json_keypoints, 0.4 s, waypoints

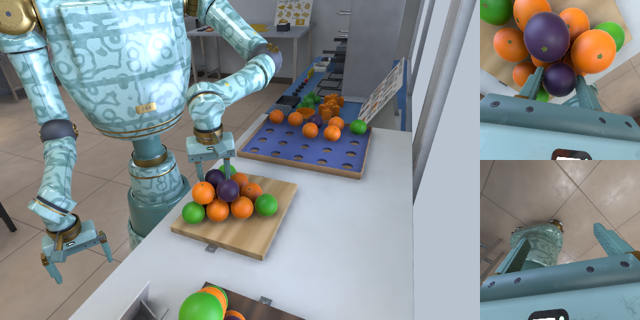R 360 -283 767, 0 0 -100, 0 -100 0, 110. L 422 77 932, -1 0 -100, -37 -93 0, 55. Base. Camera 1024 -159 1385, -75 39 -53, 49 87 -6
{"right": {"points": [360.0, -282.6, 887.2, 359.9, -217.5, 767.2, 359.9, -347.5, 767.2]}, "left": {"points": [423.2, 76.3, 1052.0, 408.7, 42.1, 931.9, 436.1, 111.5, 932.0]}, "base": [0.0, 0.0, 0.000]}

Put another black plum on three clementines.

{"right": {"points": [360.4, -282.5, 887.0, 360.4, -217.5, 767.0, 360.4, -347.5, 767.0]}, "left": {"points": [422.5, 77.8, 1057.1, 405.6, 37.2, 937.1, 438.0, 119.2, 937.2]}, "base": [0.1, -0.2, 0.000]}
